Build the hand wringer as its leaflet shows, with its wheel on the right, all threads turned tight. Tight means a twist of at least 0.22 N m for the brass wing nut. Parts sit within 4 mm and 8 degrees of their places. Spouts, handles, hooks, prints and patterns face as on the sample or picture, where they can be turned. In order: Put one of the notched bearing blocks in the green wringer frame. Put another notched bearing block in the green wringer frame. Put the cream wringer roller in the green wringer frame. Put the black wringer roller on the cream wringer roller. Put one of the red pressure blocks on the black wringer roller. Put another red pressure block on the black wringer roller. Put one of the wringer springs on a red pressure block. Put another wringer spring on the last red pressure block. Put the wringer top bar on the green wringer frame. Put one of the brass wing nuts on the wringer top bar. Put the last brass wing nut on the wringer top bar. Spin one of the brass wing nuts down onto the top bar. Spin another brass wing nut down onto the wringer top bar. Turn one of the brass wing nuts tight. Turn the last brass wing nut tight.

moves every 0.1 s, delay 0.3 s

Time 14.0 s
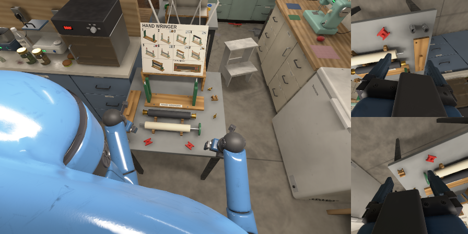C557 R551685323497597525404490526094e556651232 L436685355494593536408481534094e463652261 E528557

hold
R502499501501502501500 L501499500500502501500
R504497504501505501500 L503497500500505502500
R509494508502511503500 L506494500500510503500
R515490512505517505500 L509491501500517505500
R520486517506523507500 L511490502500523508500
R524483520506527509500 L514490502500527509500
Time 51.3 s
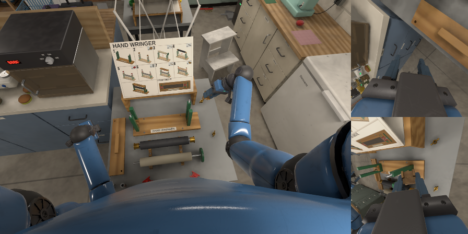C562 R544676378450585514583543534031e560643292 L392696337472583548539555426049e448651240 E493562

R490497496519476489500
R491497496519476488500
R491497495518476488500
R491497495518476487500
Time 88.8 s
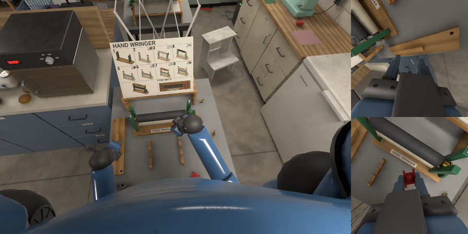C562 R504684339474589539571490570031e558651248 L427696312486587548449535421049e458644207 E493562

R527483540504527506500
R522488534504522506500
R514498521503514504500
R506506509502506502500
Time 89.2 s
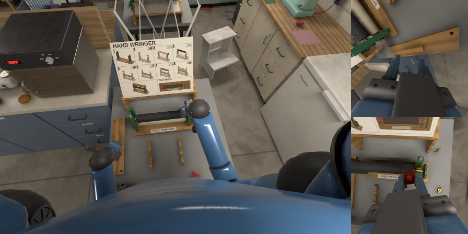C562 R517674359487585552595496530031e553651257 L427696312486587548449535421049e458644207 E493562

R502506502
hold
hold
hold
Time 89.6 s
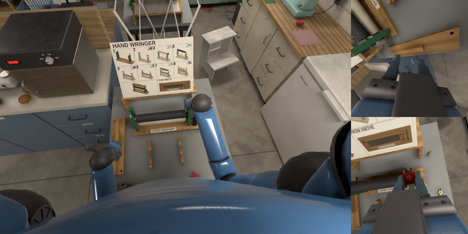C562 R522674367492582556599501513031e552651262 L427696312486587548449535421049e458644207 E493562

hold
hold
R499504500500500499500
R498509499
R498511499
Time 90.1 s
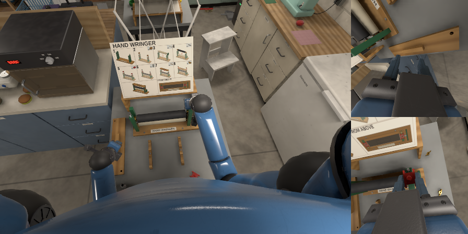C562 R522674367492582556599501513031e552651262 L427696312486587548449535421049e458644207 E493562

R499511499
R500511500
R500512500
R500517500
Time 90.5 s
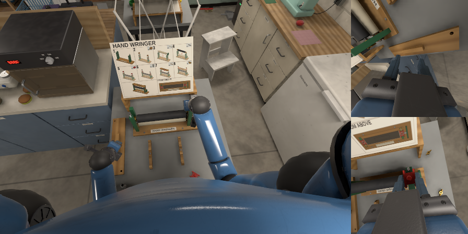C562 R521678367493582556599500513031e552651261 L427696312486587548449535421049e458644207 E493562

R500522499
R500523499
R500521500
R500515500
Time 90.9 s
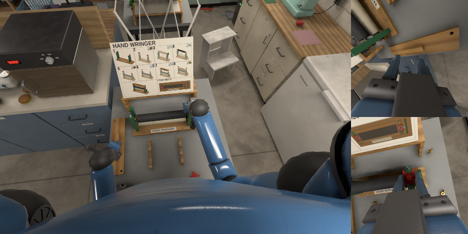C562 R521685367493582556599500513031e553651260 L427696312486587548449535421049e458644207 E493562

R500508500
R500504500
hold
hold
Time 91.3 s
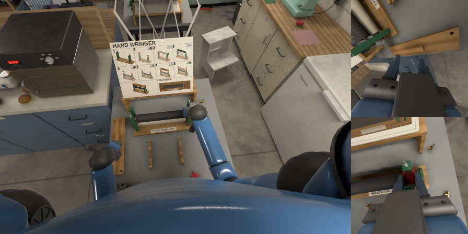C562 R521693367493582556599500513031e553651259 L427696312486587548449535421049e458644207 E493562

R500500500500500500518
hold
hold
hold
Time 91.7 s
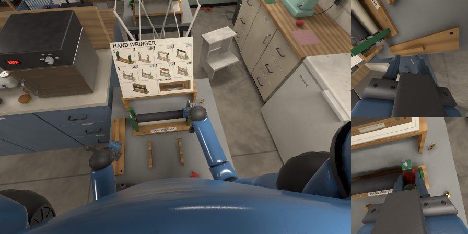C562 R521694367493582557599500513031e553651259 L427696312486587548449535421049e458644207 E493562

R500500500
hold
hold
hold
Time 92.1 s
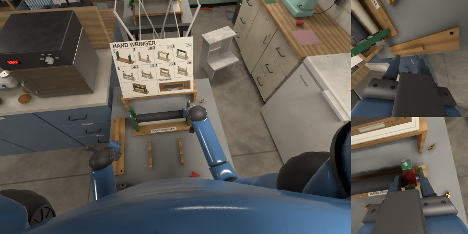C562 R521694367493582557599500513049e553651259 L427696312486587548449535421049e458644207 E493562

R500495497 L506501499499500499505
R501490493 L513503497498501498500
R502482487 L524505494497501495500
R502474481 L534507492495502493500
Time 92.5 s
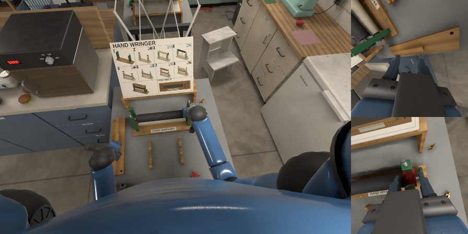C562 R521694367493582557599500513049e553651259 L427696312486587548449535421049e458644207 E493562

R503468478 L544509489494502491500
R505467479500498498500 L551510488492502489500
R512474490500490493500 L553510488491503488500
R520484501500481487500 L554510488491503488500
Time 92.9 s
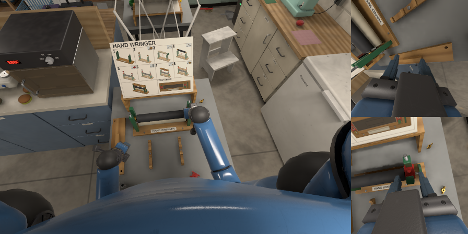C562 R522682359493582557599500513049e555651253 L442699308496591542451535420054e450644204 E493562

R522490504500476485500 L554510488490503488500
R521493501500475484500 L555509488489503488500
R519492499501477485500 L555508487488503488500
R515492499501480488500 L554507486488503487500
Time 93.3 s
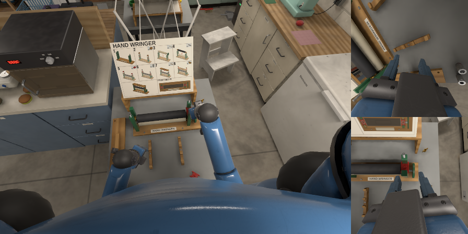C562 R530674357492583555592484537049e555651252 L466703303514595529454532417054e441645208 E493562

R511494500500486491500 L552507486487503487500
R507496501500492494500 L550506487485503488500
L546504489485503490500
L542503489484503491500
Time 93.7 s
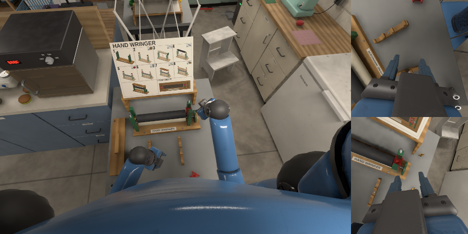C562 R536671356491584554574469560049e555651252 L486707298529595513455526414054e438647216 E493562

R500500500500500500500 L539503489484503491500
L536503490484503492500
L532508489487503493500
L528513490490502495500
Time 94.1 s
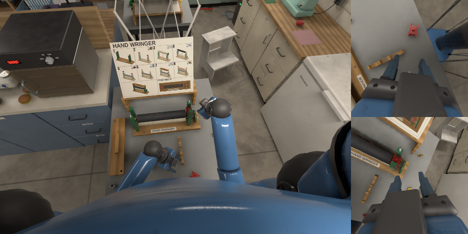C562 R537670357492584553570467564049e555651252 L506709293543590490454512412054e441650228 E493562

L519513493494501497500
L510510496
L504505498
L501501500
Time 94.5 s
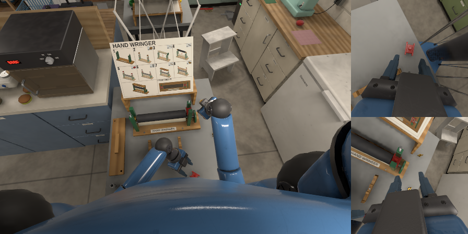C562 R537670357492584553570467564049e555651252 L520714288549582472451500413054e447651239 E493562

hold
hold
L503504499
L506508497
L509513494500501500500
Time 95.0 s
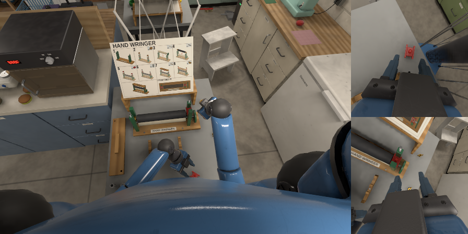C562 R537670357492584553570467564049e555651253 L521715287550582472451500413054e447651239 E493562

L511518493
L511519493
L510517493
L508513495
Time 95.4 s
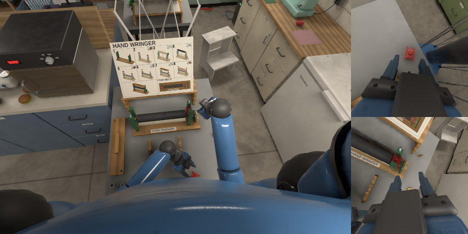C562 R537670357492584553570467564049e555651252 L524719286550582472451500413054e448651240 E493562

L506509497
L503504498
hold
hold
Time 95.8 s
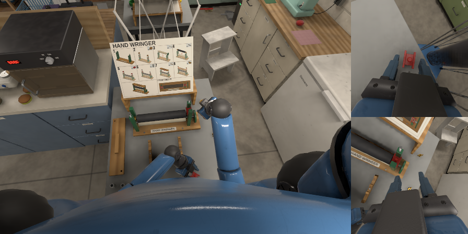C562 R537670357492584553570467564049e555651252 L528727283550582472451500413054e450651243 E493562

L500500500500500500472
hold
hold
hold
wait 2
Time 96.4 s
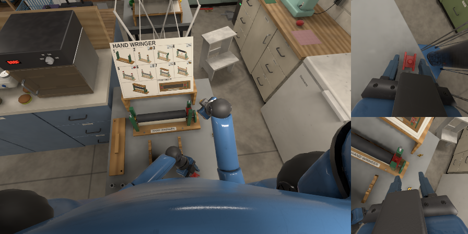C562 R537670357492584553570467564049e555651252 L529728283550582472451500413054e451651243 E493562

hold
hold
L500500500500500500494
hold
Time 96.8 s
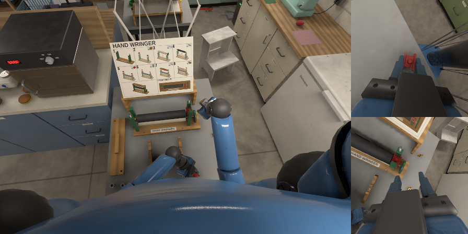C562 R537670357492584553570467564049e555651252 L529728283550582472451500413031e450651243 E493562

hold
L500494500
L499487500501499500500
L494479504502496501500
L487473511503492504500
L476473521506484507500
L466477530509476508500
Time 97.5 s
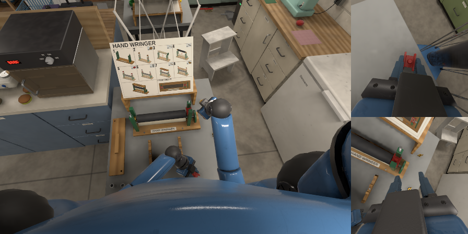C562 R537670357491584553570467564049e555651252 L528724283550582473452501412031e449651242 E493562

L461479533510472508500
L460478534509472507500
L461476534507472505500
L462476534505471504500
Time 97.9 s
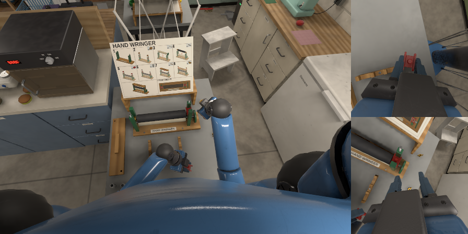C562 R537670357491584553570467564049e555651252 L514711295544590500483508402031e441650231 E493562

L463475534503471502500
L463474533502471501500
L464473532502471500500
L464472532501472499500
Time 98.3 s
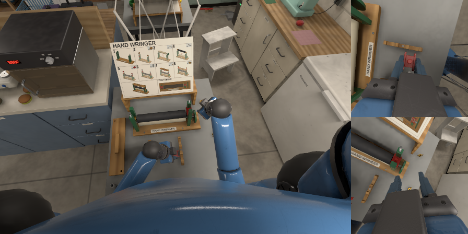C562 R537670357491584553570467564049e555651253 L497700310534591524525515404031e440649225 E493562

L463472532501472498500
L464473532501471498500
L464474533502471497500
L462474534503471496500
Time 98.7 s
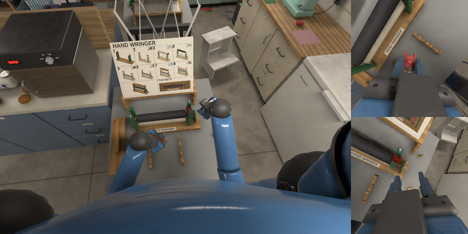C562 R537670357492584553570467564049e555651253 L481688323523590537563516424031e443650227 E493562

L461477533503471495500
L461479534504471494500
L459483534505471493500
L459488533505472493500
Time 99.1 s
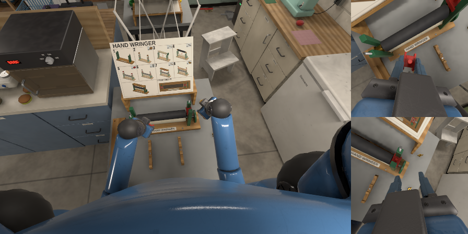C562 R537670357491584553570467564049e555651252 L466678336511588547588513454031e446651232 E493562

L463494530505475493500
L470498525505479494500
L482504515503487497500
L493508506502495499500
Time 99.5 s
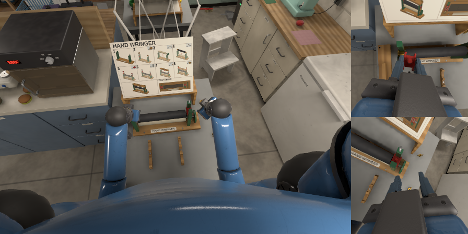C562 R537670357492584553570467564049e555651252 L448672350498584554600504496031e448651243 E493562

L499507501
L500502499500500500500
hold
hold
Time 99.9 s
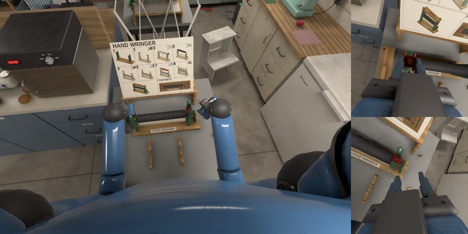C562 R537670356492584553570467564049e555651252 L441674356493582557599499513031e448651247 E493562

L501505501
L502510502500500501500
L502512501
L501511500
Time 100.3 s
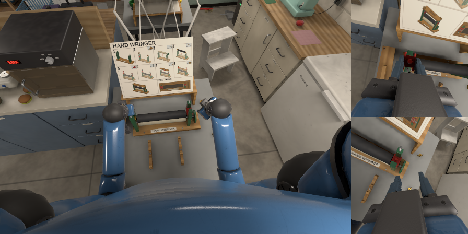C562 R537670357492584553570467564049e555651252 L441674356493582557599499513031e447651246 E493562

L500511499
L500512499
L500517500
L500522500
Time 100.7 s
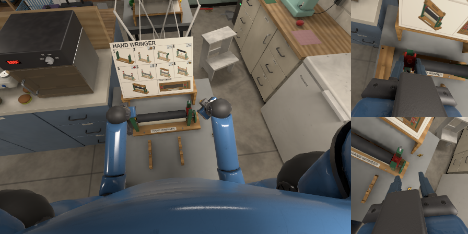C562 R537670357492584553570467564049e555651252 L442680356492582557599500513031e448651245 E493562

L500523500
L500522500
L500516499
L500509499
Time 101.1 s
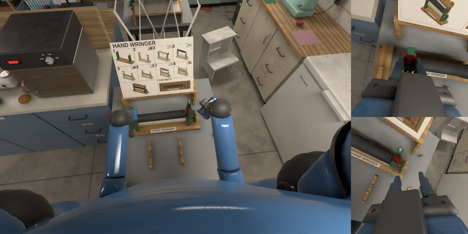C562 R537670357492584553570467564049e555651252 L442688356492582557599500513031e448651244 E493562

hold
L500501500
hold
hold
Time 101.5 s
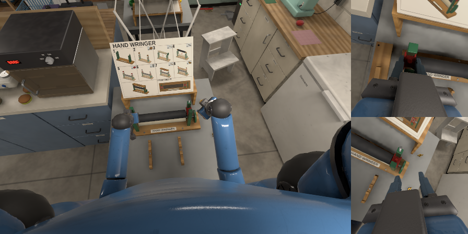C562 R537670357492584553570467564049e555651252 L442694356492582557599500513031e448651243 E493562

hold
hold
L500500500499500500518
hold
L500500500500500500500
